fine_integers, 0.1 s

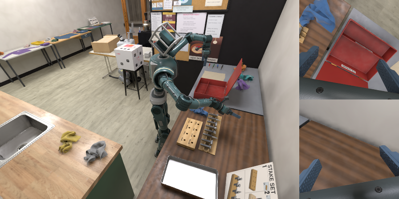R 596 -348 199, 88 -6 -46, 14 -91 38, 110. L 402 107 428, 0 0 -100, 0 100 0, 110. Base. Camera 121 -1238 1005, -16 78 -61, 99 14 -7
59637,-34849,19891,24378,4656,14520,11000,40233,10731,42763,5,31411,-9,11000,0,0,0

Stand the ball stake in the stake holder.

56901,-41347,14972,25780,-2993,12014,11000,40239,10723,42781,6,31412,-5,11000,-3,-1,0
